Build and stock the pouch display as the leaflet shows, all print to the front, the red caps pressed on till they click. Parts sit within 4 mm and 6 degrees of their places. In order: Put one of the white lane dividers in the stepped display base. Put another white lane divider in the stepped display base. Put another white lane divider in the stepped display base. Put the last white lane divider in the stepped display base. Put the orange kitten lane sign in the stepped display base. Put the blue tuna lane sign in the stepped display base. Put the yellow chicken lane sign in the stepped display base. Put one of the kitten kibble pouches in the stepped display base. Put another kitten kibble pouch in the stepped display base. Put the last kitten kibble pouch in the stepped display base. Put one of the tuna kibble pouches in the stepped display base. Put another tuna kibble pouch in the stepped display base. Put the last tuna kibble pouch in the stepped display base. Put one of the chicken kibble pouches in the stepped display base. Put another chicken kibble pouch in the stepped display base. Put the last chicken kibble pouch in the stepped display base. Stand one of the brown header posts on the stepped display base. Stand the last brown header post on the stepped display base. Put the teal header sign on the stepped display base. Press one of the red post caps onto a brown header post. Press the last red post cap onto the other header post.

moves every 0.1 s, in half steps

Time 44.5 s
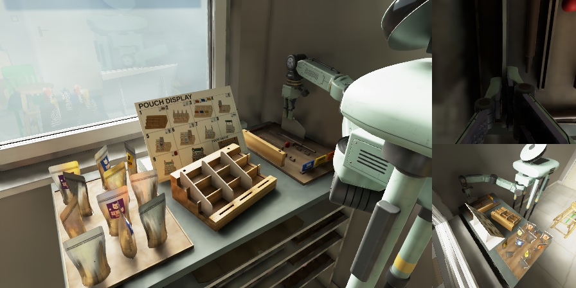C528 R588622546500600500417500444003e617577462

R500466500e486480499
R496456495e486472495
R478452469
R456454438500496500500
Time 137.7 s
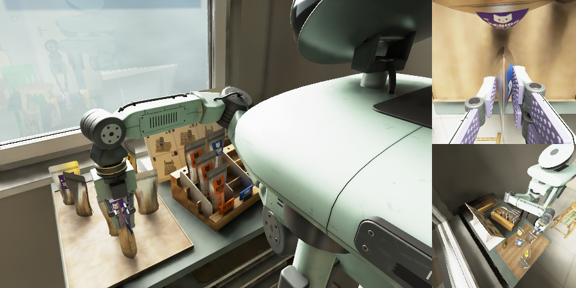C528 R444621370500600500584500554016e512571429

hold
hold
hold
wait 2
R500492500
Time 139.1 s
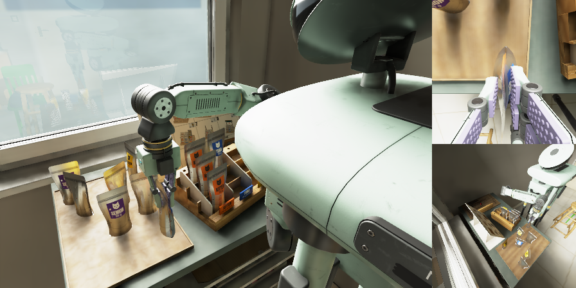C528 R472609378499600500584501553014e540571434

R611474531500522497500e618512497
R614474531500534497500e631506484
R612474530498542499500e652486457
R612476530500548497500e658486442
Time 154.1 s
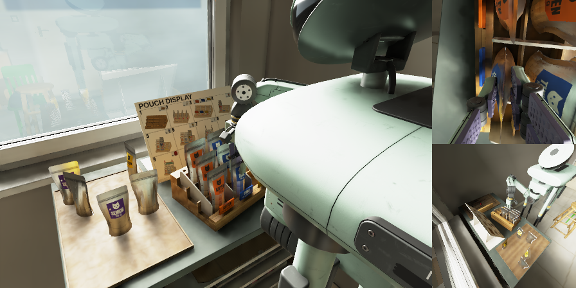C528 R519616422499600498426501567018e606573406

hold
hold
hold
hold
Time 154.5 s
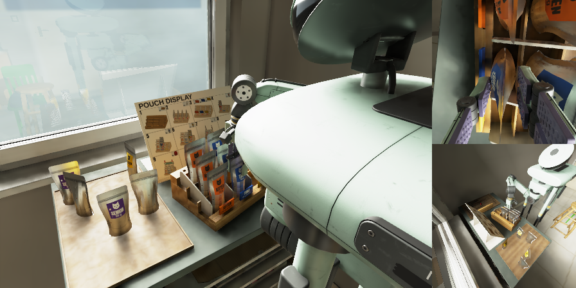C528 R519616422499600498426501567031e606573406

hold
R500492500501504498500
R500484500504506498500
R500480500504506498500
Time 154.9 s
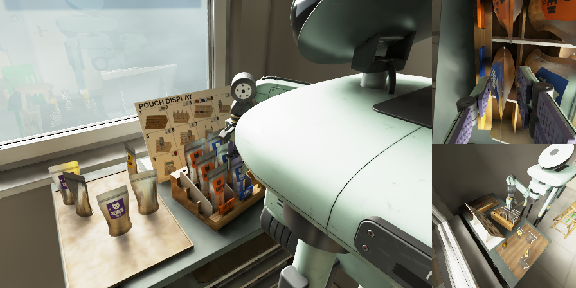C528 R519614422499600499427500569031e606572406

R500484500501506498500
R500492500501504498500e498484493
R500498500
hold
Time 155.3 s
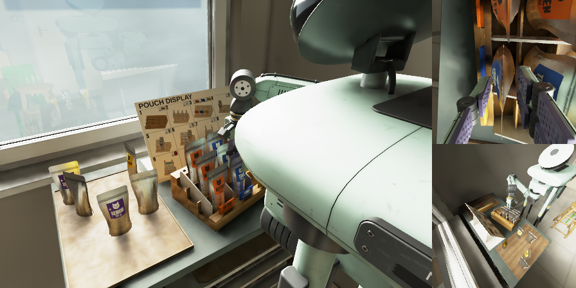C528 R519613422500600500429500570031e606569405

hold
R500494500
R500484500
R500468500
R500452500500498500500
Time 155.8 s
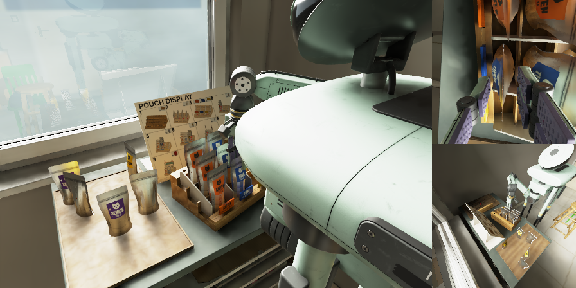C528 R519610423500600500429500570031e605568404

R492428501500490500500
R482410504500478500500
R460408511498464499500
R440416518498456499500
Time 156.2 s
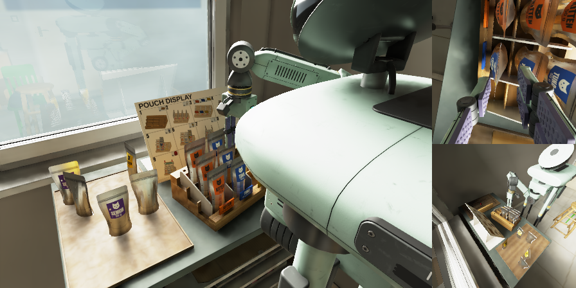C528 R515593424500600500420500560031e599562408

R419438523500454500500e412466552
R404456527500452500500
R396476528500452500500
R394490529502454501500
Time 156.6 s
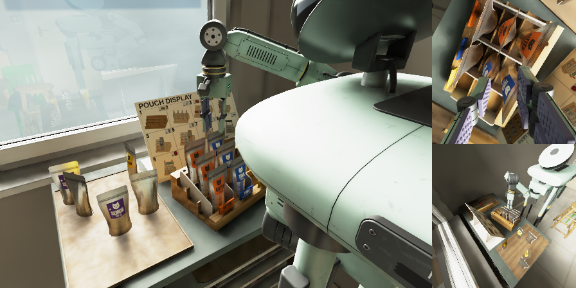C528 R497583428500600499405501530031e579557419

R393500531502454501500
R392508530502454501500
R390516532502452501500e395510532
R393520531502452501500e400512526
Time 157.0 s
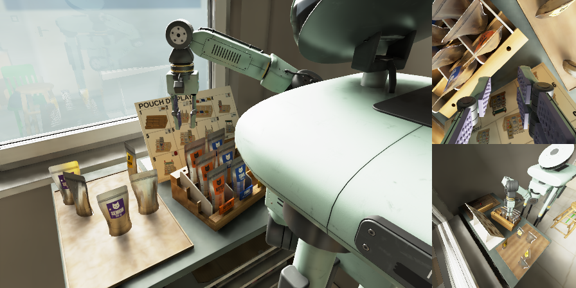C528 R475583434500600499400500498031e557558427

R394522529502454501500
R393524528502452501500
R394528529503454502500
R394530529503452502500
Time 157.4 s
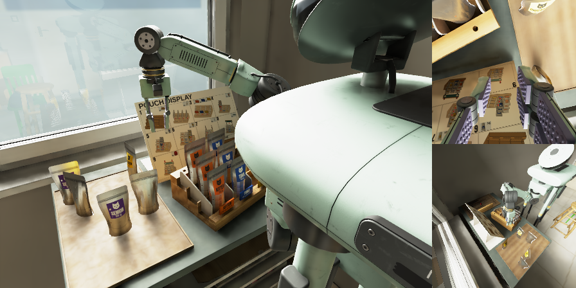C528 R454588440500600499406500465031e536562431

R397532529502454501500e400520494
R398538527502454501500e402520488
R407544526502460501500e409524486
R419550523503466502500e425528487
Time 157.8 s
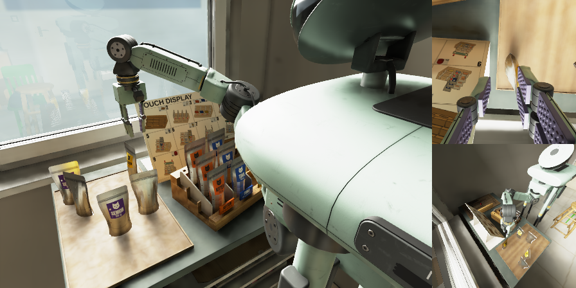C528 R433595445501600499421500438031e515567428

R447546516503478502500
R471538509
R491520506502498501500
R498510503
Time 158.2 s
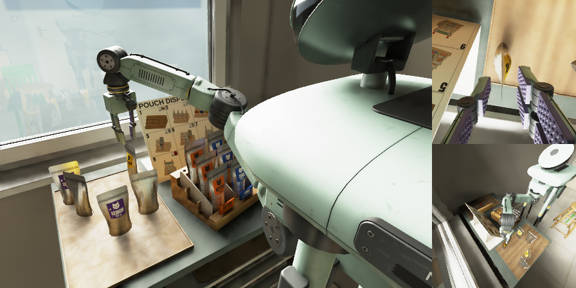C528 R426602447500600500428500431031e509571427

hold
hold
hold
Re506480495
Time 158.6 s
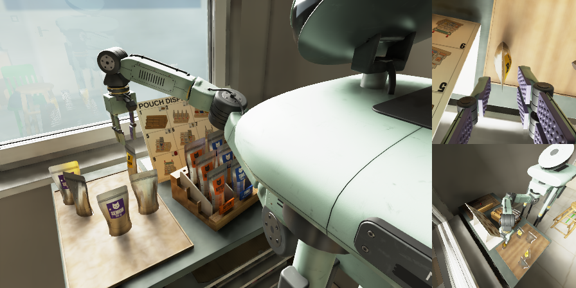C528 R426602448500600500428500431031e509571428

R498500499e509462487
Re510454483
Re507458483
Re507458480
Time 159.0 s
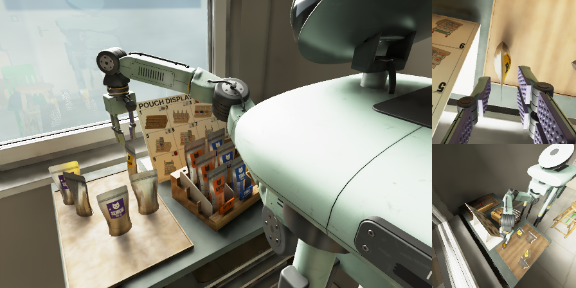C528 R426602447500600500428500431031e510563425

hold
hold
hold
hold
R502514501
